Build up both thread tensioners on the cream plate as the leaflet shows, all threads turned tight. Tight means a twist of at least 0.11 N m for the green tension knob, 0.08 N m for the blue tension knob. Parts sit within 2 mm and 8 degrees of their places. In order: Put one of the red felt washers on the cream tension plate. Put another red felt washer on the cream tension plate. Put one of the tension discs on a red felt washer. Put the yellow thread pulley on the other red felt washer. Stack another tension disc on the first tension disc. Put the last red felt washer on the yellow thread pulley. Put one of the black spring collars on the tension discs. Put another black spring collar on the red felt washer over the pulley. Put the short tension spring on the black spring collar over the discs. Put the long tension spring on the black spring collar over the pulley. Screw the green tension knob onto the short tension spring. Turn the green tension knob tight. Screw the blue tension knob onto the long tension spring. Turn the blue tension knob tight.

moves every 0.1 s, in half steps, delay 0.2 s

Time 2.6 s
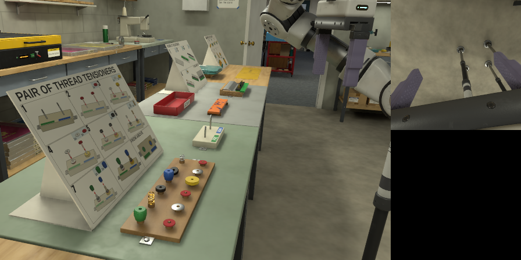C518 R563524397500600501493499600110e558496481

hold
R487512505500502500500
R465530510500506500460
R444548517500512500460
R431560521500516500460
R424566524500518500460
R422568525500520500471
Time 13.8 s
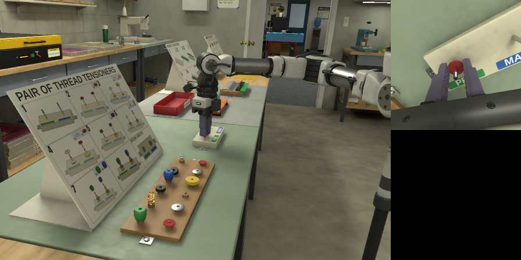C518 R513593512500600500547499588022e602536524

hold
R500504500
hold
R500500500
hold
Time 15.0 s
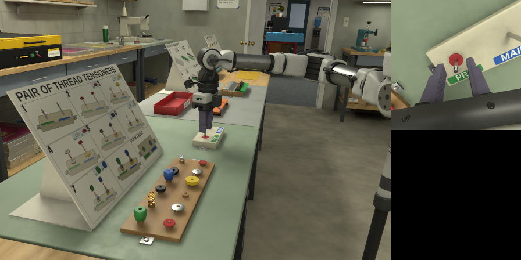C518 R513587511499600501548500588038e602535524

R496492406
R495508400
R495516400
R494520401
R494522403
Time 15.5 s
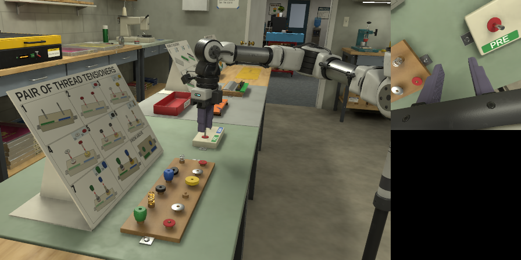C518 R512581488500600501547499588038e596530522

R496526408
R496530421500500500500e457518481
R498530450
R498530475
R499520492
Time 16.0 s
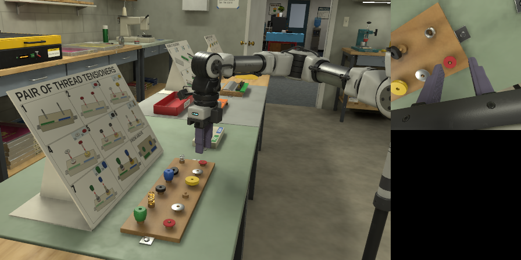C518 R510588464500600501547499588038e584532517

hold
hold
hold
R500512500
R500524500
R500522500
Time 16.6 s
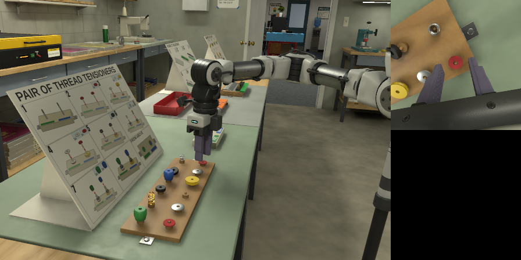C518 R510592462500600501547499588038e582534516

R502512499
hold
hold
R498500501500500500477
hold
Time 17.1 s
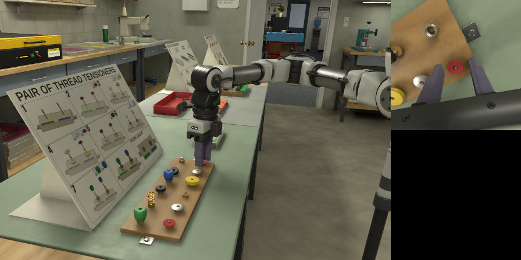C518 R510596462500600501547499588038e582536516

R500500500
hold
hold
hold
hold
